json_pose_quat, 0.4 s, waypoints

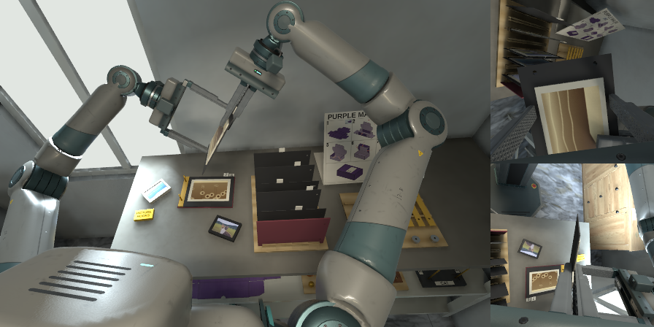R 543 -132 492, -11 57 -81, 27 80 53, 4. L 595 -98 435, -26 -81 -53, 33 -59 74, 127. Base. Camera 19 -142 907, 67 -3 -74, -12 -99 -6
{"right": {"position": [0.543, -0.132, 0.492], "rotation": [0.091, -0.114, -0.946, -0.291], "gripper": 0.004}, "left": {"position": [0.595, -0.098, 0.435], "rotation": [0.444, 0.869, 0.090, -0.197], "gripper": 0.127}, "base": [0.000, 0.000, 0.000]}

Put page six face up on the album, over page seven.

{"right": {"rotation": [0.091, -0.112, -0.945, -0.292], "gripper": 0.000}, "left": {"position": [0.595, -0.099, 0.434], "rotation": [0.444, 0.870, 0.090, -0.197], "gripper": 0.101}}
